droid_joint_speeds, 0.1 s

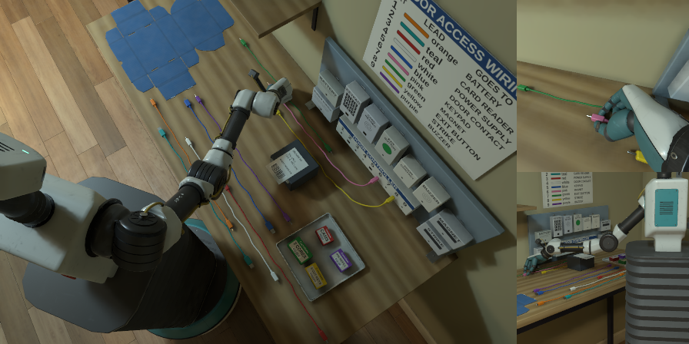R joints 40 1 49 2 -39 48, 707 -222 14, 35 46 -82, 80 -60 0, 2, tips 16 35 124, 16 59 125, 7 45 64, -10 43 56, -22 41 51. Torso joints 401. Base. Camera -32 -498 1216, 32 16 -93, 34 -94 -5

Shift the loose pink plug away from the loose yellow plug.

[0.00, 0.00, 0.00, 0.00, 0.00, 0.00, 0.93, 0.000, -0.016, 0.000, -0.001, 0.015, 0.001, 0.000, 0.000, 0.000, 0.000, 0.000, 0.000, 0.000, 0.000, 0.000, 0.000, 0.000, 0.000, 0.00]
